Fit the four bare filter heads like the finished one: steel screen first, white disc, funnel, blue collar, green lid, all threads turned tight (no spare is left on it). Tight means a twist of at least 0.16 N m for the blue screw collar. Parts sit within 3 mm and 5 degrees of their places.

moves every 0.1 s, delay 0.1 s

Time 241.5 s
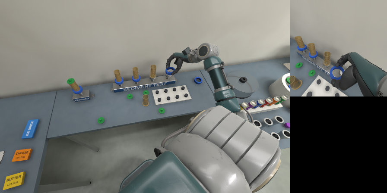C558 R530630381461591483461500592043t515514624i524569625m506576626r490542557l478541551e579611291 E462558

R454487518501490500500r500501499
R459491516500492500500r500501499
R470499511500495501500
R481505506501497501500
R491505501
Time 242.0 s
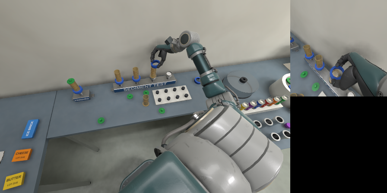C558 R513628388464591478449500586043t515515624i524569625m507576626r490543556l478542551e572608304 E462558

R497501499
hold
hold
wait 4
Ri500496499m499487496
R501499498
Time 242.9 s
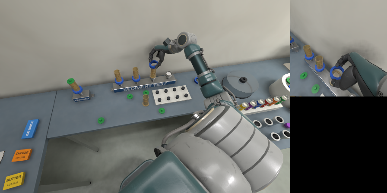C558 R512629389463591479449499586043t515515624i524569625m506576626r490543556l478542551e571608305 E462558

hold
hold
R500499498
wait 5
R501501499499501507500t499517497
R503504499498501513500
